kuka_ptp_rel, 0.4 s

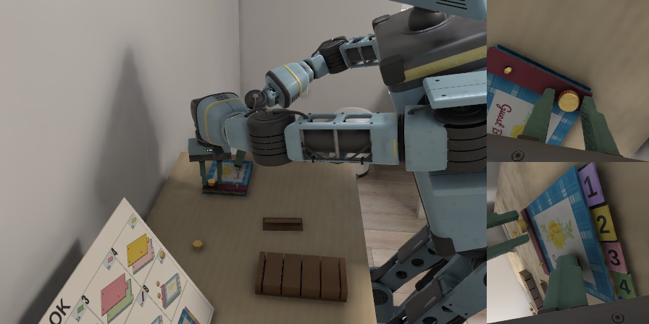R joints 84 51 -87 87 -47 40 8, 520 -163 828, 12 82 -57, -7 -56 -82, 0. L joints 102 -7 -96 46 -95 79 161, 571 -47 840, 0 0 -100, 96 29 0, 31. Torso joints 440. Base. Camera 270 978 1537, 17 -84 -52, -98 -19 -2

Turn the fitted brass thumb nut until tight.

L: PTP_REL {A1 0.00, A2 -0.18, A3 0.03, A4 -0.34, A5 0.07, A6 0.16, A7 1.39}
L: GRIP(0.0)
